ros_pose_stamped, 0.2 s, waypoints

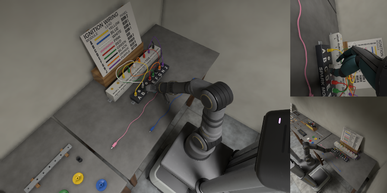R 464 -127 971, 32 -36 -88, 87 48 12, 16, tips 13 19 105, 13 59 105, 5 37 63. Base. Camera 136 379 1873, 31 -43 -85, -81 -59 1
pose: {position: {x: 0.4644, y: -0.1268, z: 0.9706}, orientation: {x: 0.503, y: 0.828, z: -0.072, w: 0.237}}
gripper: {position: 0.0163}
thumb: {thumb_x: 0.0127, thumb_y: 0.0191, thumb_z: 0.1047}
index: {index_x: 0.0130, index_y: 0.0593, index_z: 0.1052}
middle: {middle_x: 0.0050, middle_y: 0.0366, middle_z: 0.0625}
base: {forward: 0.0000, left: 0.0000, turn_left: 0.000}

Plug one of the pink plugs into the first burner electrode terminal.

pose: {position: {x: 0.4582, y: -0.1551, z: 0.9593}, orientation: {x: 0.575, y: 0.783, z: -0.105, w: 0.212}}
gripper: {position: 0.0157}
thumb: {thumb_x: 0.0126, thumb_y: 0.0192, thumb_z: 0.1047}
index: {index_x: 0.0129, index_y: 0.0590, index_z: 0.1052}
middle: {middle_x: 0.0050, middle_y: 0.0369, middle_z: 0.0627}
base: {forward: 0.0000, left: -0.0001, turn_left: 0.000}
